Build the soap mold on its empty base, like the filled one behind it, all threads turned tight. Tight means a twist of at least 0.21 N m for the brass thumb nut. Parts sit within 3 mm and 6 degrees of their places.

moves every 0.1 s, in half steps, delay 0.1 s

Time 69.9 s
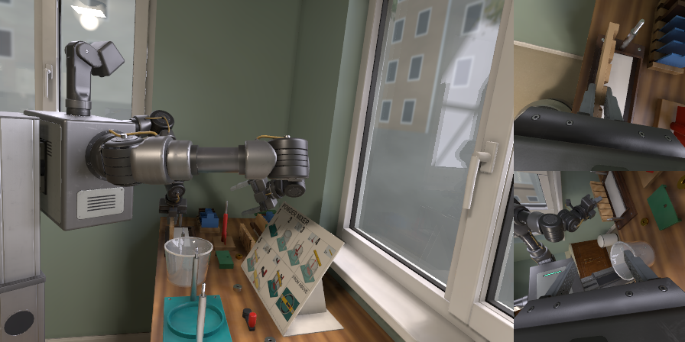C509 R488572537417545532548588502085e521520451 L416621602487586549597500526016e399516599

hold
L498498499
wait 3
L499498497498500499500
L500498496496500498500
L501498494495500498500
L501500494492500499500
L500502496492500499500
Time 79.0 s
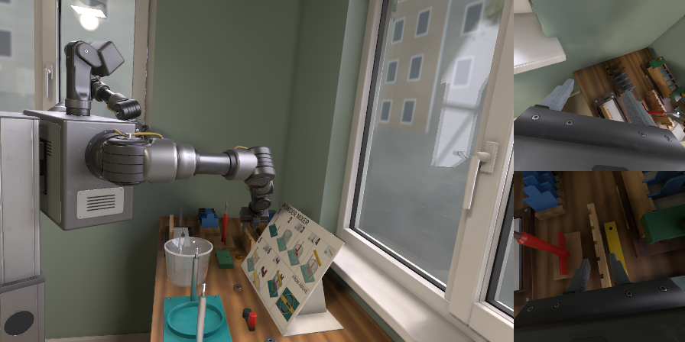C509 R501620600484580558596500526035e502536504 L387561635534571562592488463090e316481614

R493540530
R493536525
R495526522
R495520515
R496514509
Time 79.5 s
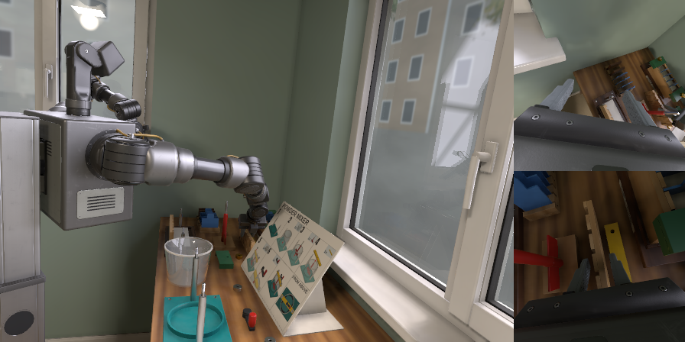C509 R499629606484580558596500526035e495544511 L387561635534571562592488463090e316481615

R500508504
hold
hold
hold
R498500499500502500464
hold
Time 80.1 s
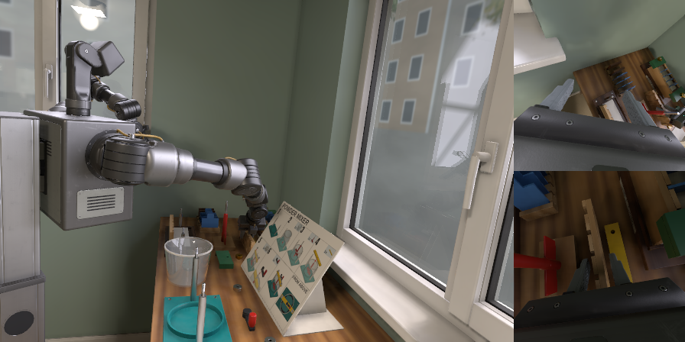C509 R499630607484580558597500526035e494545511 L387561635534571562592488463090e316481615

hold
hold
hold
hold
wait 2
R500480500
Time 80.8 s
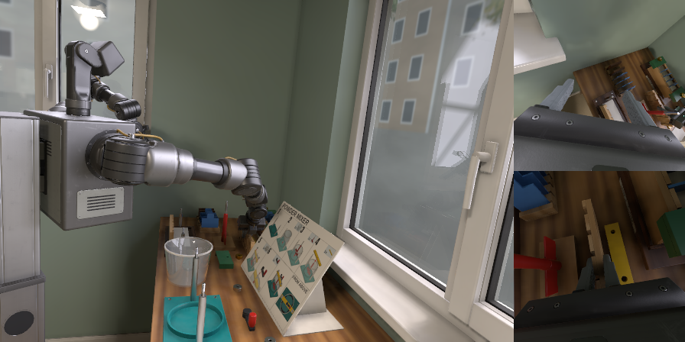C509 R499630607485580558597500525015e494545511 L387561635534571562592488463090e316481614

R500456500
R500430500
R498412499e517428490
R494392499
R491380500
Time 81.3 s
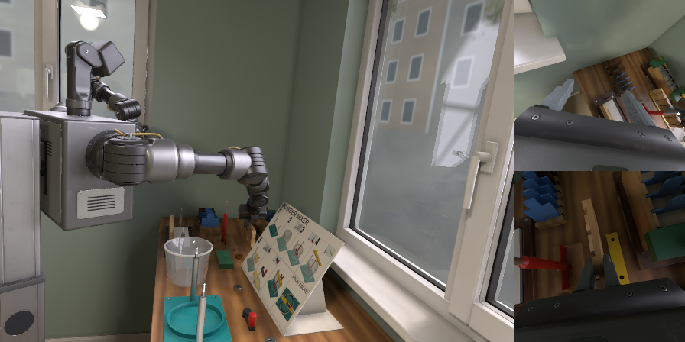C509 R498612607485580558597500525015e498530509 L387561635534571562592488463090e316481614

R485378500
R477376499500498500500
R468378499
R457384499
R435396500
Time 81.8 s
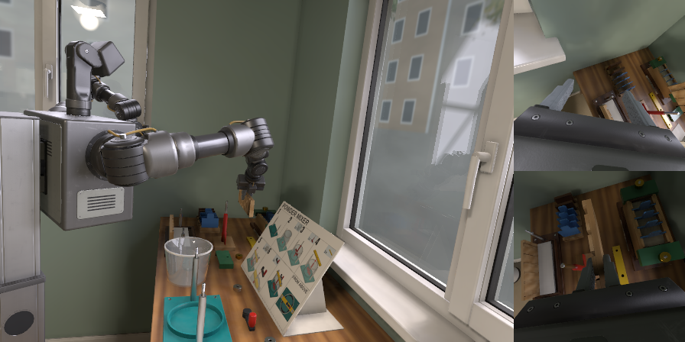C509 R492580607485580558597500526015e498508505 L387561635534571562592488463090e316481614

R418414499
R398444499
R385476498
R383512499
R384534500e467504536
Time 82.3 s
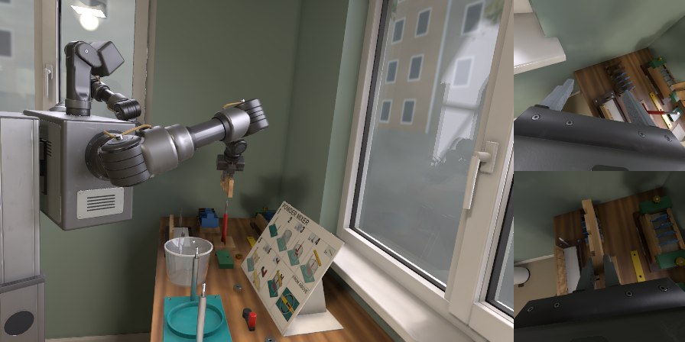C509 R465569607485580558597500526015e492499508 L387561635534571562592488463090e316481614

R393560499e466520542 L500500500
R407576499
R423594497
R438602497
R455610498
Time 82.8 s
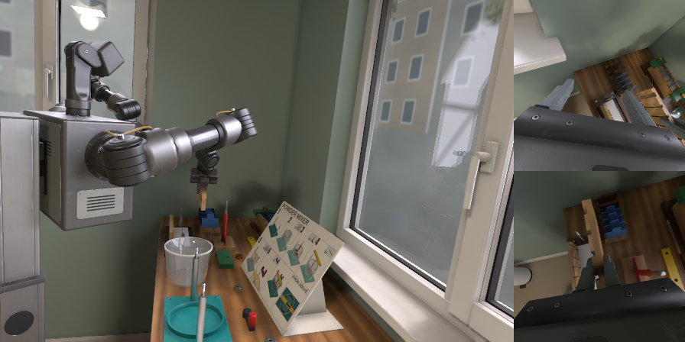C509 R442590607485580558597500526015e485510519 L387561635534571562592488463090e316481614

R468614499
R479610497e486576522
R487596499
R494570499
R499548497
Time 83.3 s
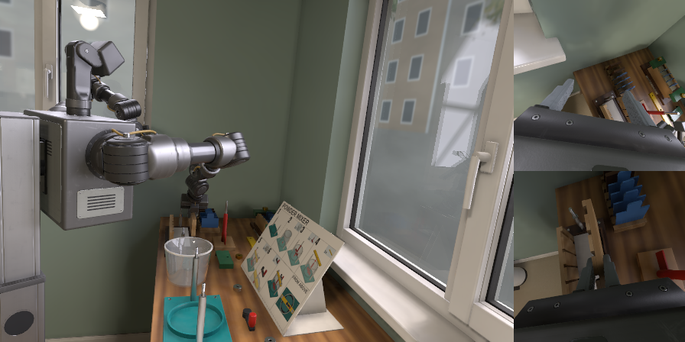C509 R437616607484580558597500526015e481529524 L387561635534571562592488463090e316481615

R501524498
R501510498
hold
hold
R500498500
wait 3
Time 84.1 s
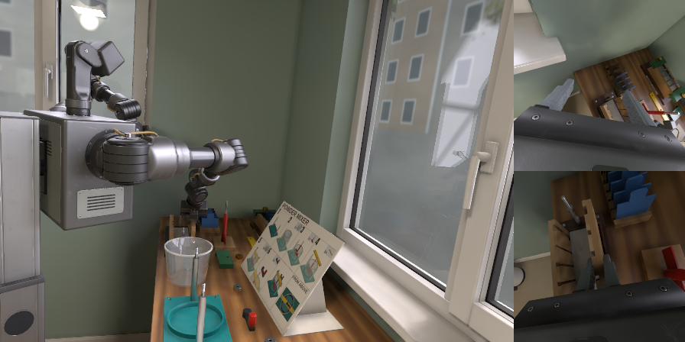C509 R437620607484580558597500526015e481531524 L387561635534571562592488463090e316481615

R500500500
R502502501496500498500
R503504499493500497500
R502504501493500497500
R502506501495500498500
R503508499
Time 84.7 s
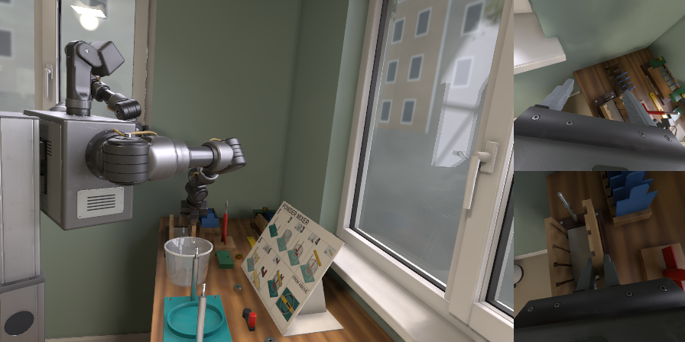C509 R438621607486583554597499526015e478531526 L387561635534571562592488463090e316481615

R501510498
R500510500
R499508502
R498504505
R499504506502500501500
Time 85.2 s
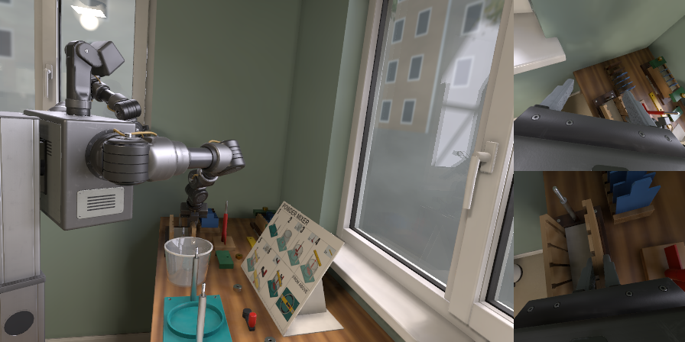C509 R437623608486583554597500526015e478533526 L387561635534571562592488463090e316481615

R499506502505500502500
R501508498507500503500
R501508498506500501500
R501506498504500500500
R501506498
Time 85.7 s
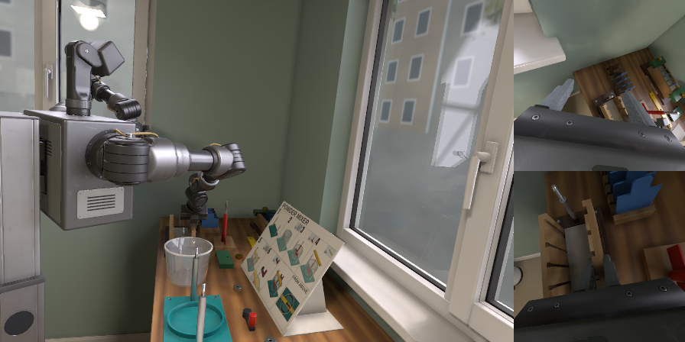C509 R438625608485580558597499526015e479536525 L387561635534571562592488463090e316481615

R501506498502500501500
R501506498
R501506498
hold
hold
R500500500
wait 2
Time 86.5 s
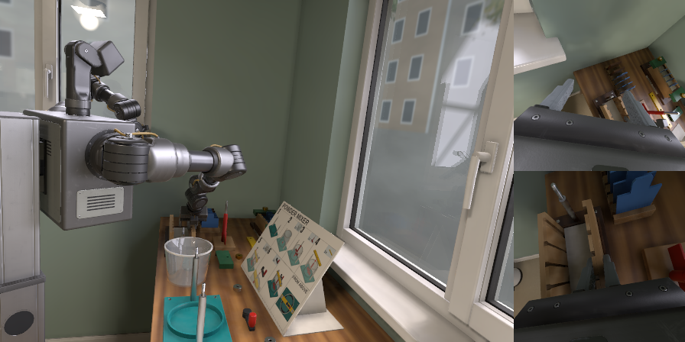C509 R438626608485580558597500526015e480536524 L387561635534571562592488463090e316481615

hold
R500500500500500500510
R500500500500500500509
hold
hold
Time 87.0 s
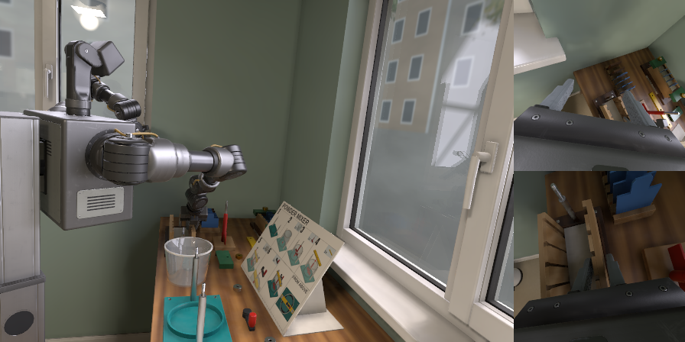C509 R438626608485580558597500526024e480536524 L387561635534571562592488463090e316481615

R502498496
R503488488
R506476476
R509460469501500498500
R514444467500502496540
R523422468500504489540
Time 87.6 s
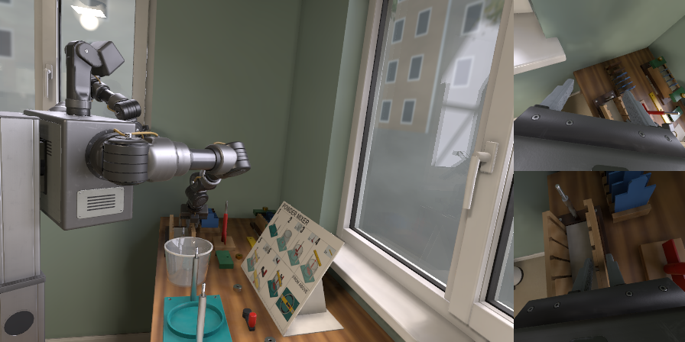C509 R439620603486580559597499526024e485529521 L387561635534571562592488463090e316481615

R535404465502504486540
R548400451502506481540e521398468
R556404437503508479534e520396459
R561410426501508478500e522402451
R562412422500506480500e520406443
